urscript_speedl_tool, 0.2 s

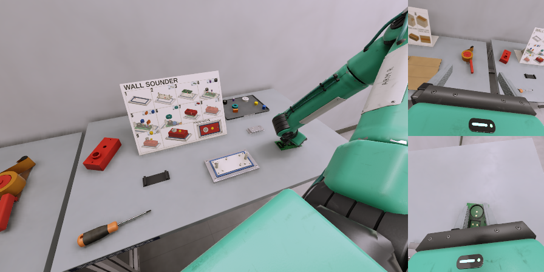R 429 534 552, 62 71 34, 49 -1 -87, 34. L -595 219 -12, -25 50 83, 96 2 28, 110. Base. Head -34 43. Camera 553, 0 68 74, 100 0 0

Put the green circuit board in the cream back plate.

speedl(in_tool([0.042, -0.007, -0.061, 0.21, -0.02, -0.20]), a=5) # right
rq_move(255) # right
speedl(in_tool([0.000, 0.000, 0.000, 0.00, 0.00, 0.00]), a=5) # left
rq_move(0) # left
set_base([0.000, 0.000, 0.00])
set_head([0.00, 0.00])
